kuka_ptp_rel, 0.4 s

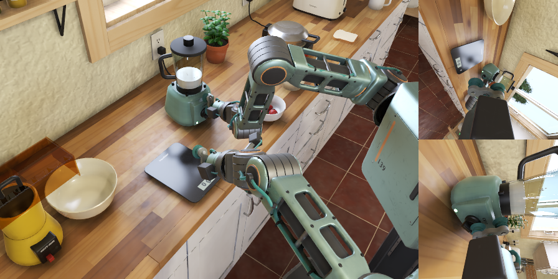R joints 114 -3 -12 117 58 31 -9, 512 -518 101, 47 -83 -32, 16 -27 95, 40. L joints 102 20 92 98 43 8 21, 587 -99 263, 41 -71 -57, 30 -49 82, 40. Torso joints 722. Camera 670 492 908, -12 -71 -69, -99 14 2

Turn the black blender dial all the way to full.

R: PTP_REL {A1 -1.62, A2 0.62, A3 -0.74, A4 0.89, A5 0.71, A6 1.85, A7 2.25}
L: PTP_REL {A1 -0.01, A2 -0.02, A3 -0.02, A4 -0.08, A5 -0.01, A6 -0.04, A7 -0.03}
